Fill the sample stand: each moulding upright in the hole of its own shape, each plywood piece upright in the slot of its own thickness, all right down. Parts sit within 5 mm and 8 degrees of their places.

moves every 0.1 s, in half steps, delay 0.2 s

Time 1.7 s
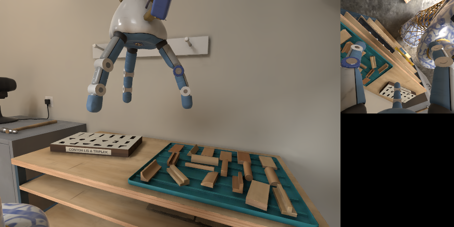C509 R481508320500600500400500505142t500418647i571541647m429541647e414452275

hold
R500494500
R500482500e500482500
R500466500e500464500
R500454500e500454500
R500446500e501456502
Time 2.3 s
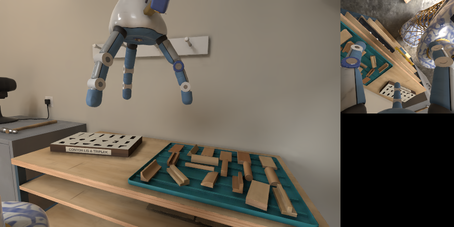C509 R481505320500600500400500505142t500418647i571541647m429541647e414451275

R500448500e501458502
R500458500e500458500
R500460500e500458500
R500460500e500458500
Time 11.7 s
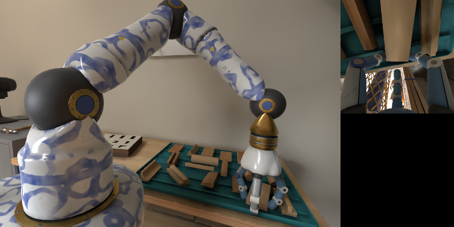C509 R552573346501600500544499410049t500465647i530519647m476514645e494457370

R500466500505500496500t500502499i499495499m497502500
R501454502516500487500i499496500m497502501e477454464
R505446507530500479500t500505499i496494499m501500500e477438438
R511450517538500476500t500506499i494494498m503498500
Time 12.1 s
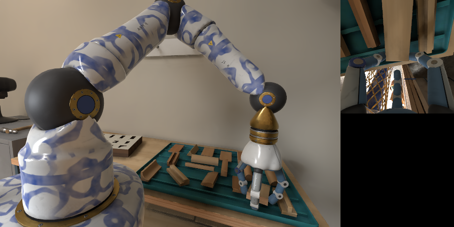C509 R552567347505600505544502410052t500464646i531518647m473515645e491451367

R519456525538500476500
R519454525532500478500
R515450522524500484500
R510452513512500493500t500504499i497494499m499501500
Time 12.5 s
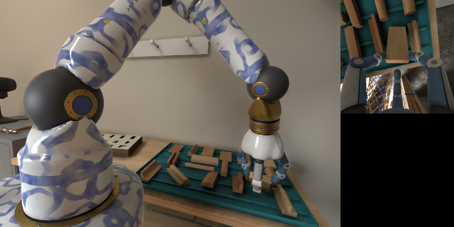C509 R555558351519594527546516412050t500465647i530519647m476514645e489442355

R506460509506500498500t500503499i498495499m497502500
R501476504i499496499
Rt500502499m497502500
Rt500505499i495494498m501499500
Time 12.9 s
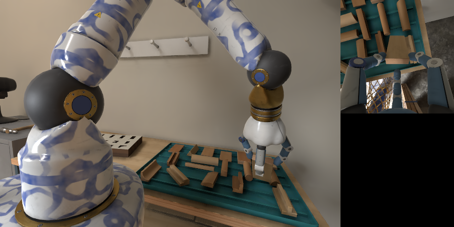C509 R557548354525590535547521414051t500464647i531519647m474515645e484436348

Ri494493498m503498499
R500496500t500507499i493493498m504497499
R499482509i492492498m504498499
R496468523500498500500t500507498
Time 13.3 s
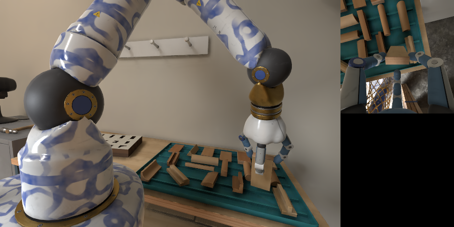C509 R557548354524590535547521414050t500465646i531518646m475514645e484436348

R491458558495492498500t500507498
R486456594491484495500
R478466618488476492500
R472478625487470490500
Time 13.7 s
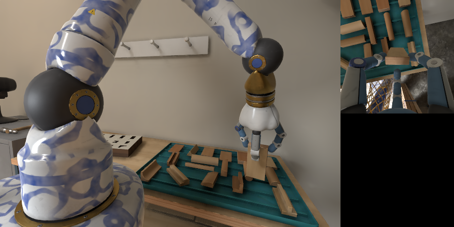C509 R555540366524591534552517416048t500465646i530519647m478513644e476433348

R467488627486466491500
R461492628483462490500e465516553
R454496626483456490500e462522556
R448498622483454490500i494490497e463524553
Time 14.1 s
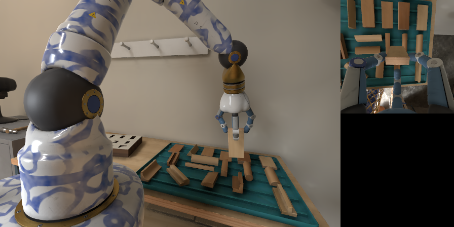C509 R550537389523593530569506428047t500465646i530519647m478513644e469434354

R442500618480450488500
R435500617478446489500
R428500611478444489500
R422498607479442491500
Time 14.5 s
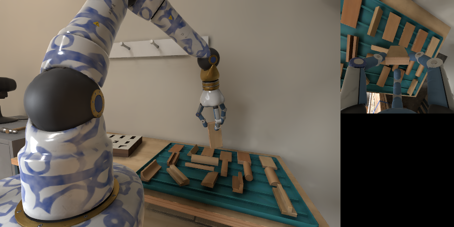C509 R538537415521595523590491457048t500465647i530518647m478513644e461439366

R415498599478442494500
R409500595478442494500
R402500589481442495500
R397498582481442497500
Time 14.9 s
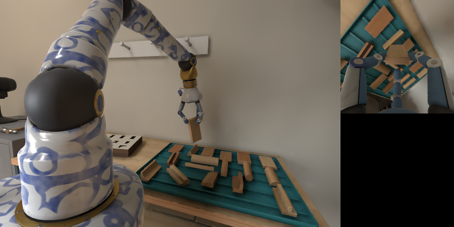C509 R518537439519597514598480506048t500465647i530518647m478513644e452447377

R392498575482444499500
R388500571482448499500e467536530
R385500563483452500500e464538529
R380500556486456501500
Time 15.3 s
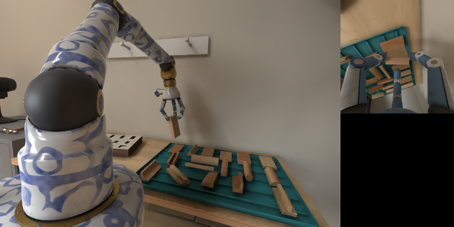C509 R498537454516598508589482543048t500465647i530518647m478513644e448452381

R379500548488460503500
R377502543490464502500
R377506538490470502500
R383510532492476501500
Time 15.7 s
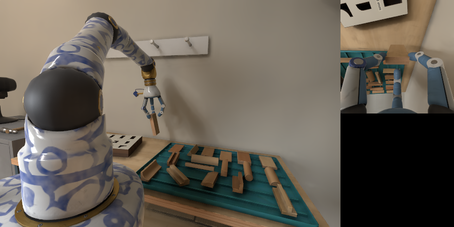C509 R469537467514599502568489572048t500465647i530518647m478513644e439462388

R408514522496486501500
R438516512
R470510506
R492504501501500502500
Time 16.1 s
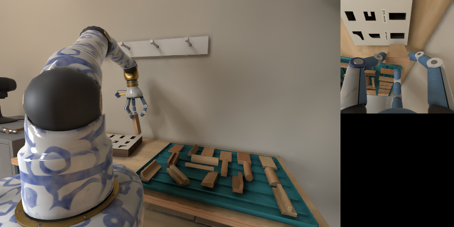C509 R450539472514599499559492580048t500465647i530518647m478513644e434468391

R500500500
hold
R502500499501500502500
R504502499501500508500
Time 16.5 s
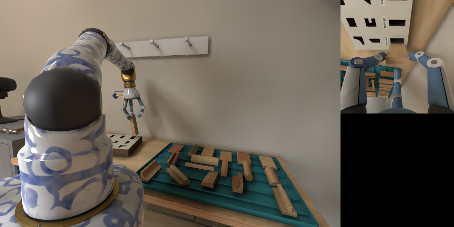C509 R448540472514599500559492580048t500465647i530518647m478513644e433469392

R504504500501500514500
R506506500500500517500
R506508500501500519500
R506508500503500518500
